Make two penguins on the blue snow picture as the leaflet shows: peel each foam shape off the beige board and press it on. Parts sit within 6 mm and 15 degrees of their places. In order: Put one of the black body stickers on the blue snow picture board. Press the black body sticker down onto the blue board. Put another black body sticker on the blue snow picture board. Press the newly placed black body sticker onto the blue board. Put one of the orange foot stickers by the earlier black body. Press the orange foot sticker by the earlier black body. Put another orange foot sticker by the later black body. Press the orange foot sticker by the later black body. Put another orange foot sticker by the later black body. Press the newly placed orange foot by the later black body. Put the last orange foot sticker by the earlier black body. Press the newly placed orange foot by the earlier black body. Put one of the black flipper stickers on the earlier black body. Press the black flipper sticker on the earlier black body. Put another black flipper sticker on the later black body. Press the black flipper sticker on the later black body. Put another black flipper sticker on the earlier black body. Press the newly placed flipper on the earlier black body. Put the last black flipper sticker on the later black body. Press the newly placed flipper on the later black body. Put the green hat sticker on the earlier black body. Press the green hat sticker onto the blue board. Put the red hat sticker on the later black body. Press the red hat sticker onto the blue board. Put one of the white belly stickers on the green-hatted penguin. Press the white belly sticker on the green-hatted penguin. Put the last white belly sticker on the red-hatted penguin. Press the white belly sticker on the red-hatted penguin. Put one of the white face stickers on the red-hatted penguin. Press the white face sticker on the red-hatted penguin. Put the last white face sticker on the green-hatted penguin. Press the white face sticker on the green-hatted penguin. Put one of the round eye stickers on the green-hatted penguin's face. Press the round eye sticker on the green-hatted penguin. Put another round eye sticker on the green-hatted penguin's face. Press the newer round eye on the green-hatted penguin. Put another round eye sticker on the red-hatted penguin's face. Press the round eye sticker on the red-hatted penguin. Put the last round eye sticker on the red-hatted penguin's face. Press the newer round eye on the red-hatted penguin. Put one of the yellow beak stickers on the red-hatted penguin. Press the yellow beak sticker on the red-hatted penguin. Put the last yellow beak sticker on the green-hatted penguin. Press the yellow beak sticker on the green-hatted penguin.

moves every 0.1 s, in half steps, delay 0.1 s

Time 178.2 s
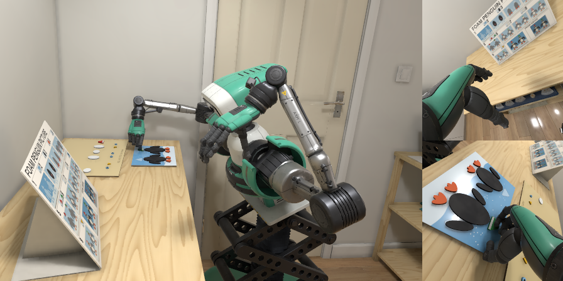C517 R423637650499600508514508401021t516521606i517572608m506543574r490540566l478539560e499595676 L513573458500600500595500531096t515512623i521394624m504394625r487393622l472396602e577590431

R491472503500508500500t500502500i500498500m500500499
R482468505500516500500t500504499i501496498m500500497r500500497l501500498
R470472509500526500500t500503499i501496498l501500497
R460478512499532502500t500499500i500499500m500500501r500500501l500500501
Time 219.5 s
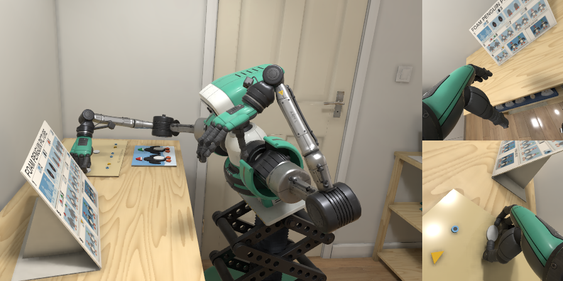C517 R386639572500600499513499401020t516522606i517572607m507544570r490540562l479539557e452605633 L512573458500600500595500531096t515512623i521394624m504394625r487393622l472396602e575590431

R500496500m500500497l500500498
R500494500t501504499i501496499m500500497r500501498l500501498
R502488501t501505499m500500497r500501498l500501498
R503482502i501496499
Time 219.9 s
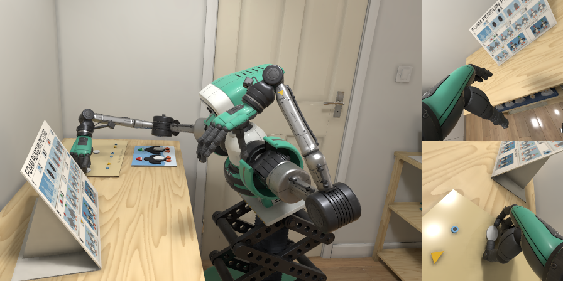C517 R386638572500600499513499401020t516523606i517571608m507544567r490540560l479540554e452605633 L512573458500600500595500531096t515512623i521394624m504394625r487393622l472396602e575590431

R515474510t500503499i500497499m500501499r500501499l500501499
R530466523t500502499i500498499m500501501
R553464543m500500502r500501501l500500501
R573470560e550492587
